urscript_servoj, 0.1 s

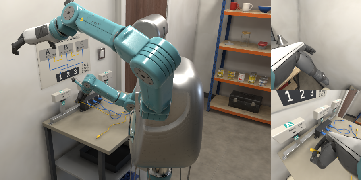R joints 23 14 2 102 -11 -98 105, 525 -386 142, 55 17 -82, -13 -95 -29, 0, tips 18 35 106, 19 55 108, 6 45 62. L joints 8 133 32 110 116 -47 95, 450 221 649, 41 -65 -64, -85 -52 -1, 96, tips 15 12 123, 21 -106 124, 4 -106 125. Torso joints 388. Base. Camera 56 1023 860, 7 -92 -39, -100 -8 2
servoj([0.4055, 0.2495, 0.0304, 1.7878, -0.2001, -1.7119, 1.8262]) # right
rq_move(255) # right
set_thumb([0.018, 0.035, 0.106]) # right
set_index([0.019, 0.055, 0.108]) # right
set_middle([0.006, 0.045, 0.062]) # right
servoj([0.1470, 2.3182, 0.5656, 1.9273, 2.0204, -0.8229, 1.6629]) # left
rq_move(0) # left
set_thumb([0.015, 0.012, 0.123]) # left
set_index([0.021, -0.106, 0.124]) # left
set_middle([0.004, -0.106, 0.125]) # left
set_torso([0.388])
set_base([0.000, 0.000, 0.0000])

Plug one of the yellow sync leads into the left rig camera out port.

servoj([0.5447, 0.2423, 0.0787, 1.6458, -0.2378, -1.7948, 1.8806]) # right
set_thumb([0.019, 0.041, 0.104]) # right
set_index([0.020, 0.049, 0.105]) # right
set_middle([0.006, 0.045, 0.063]) # right
set_base([0.000, 0.000, -0.0002])
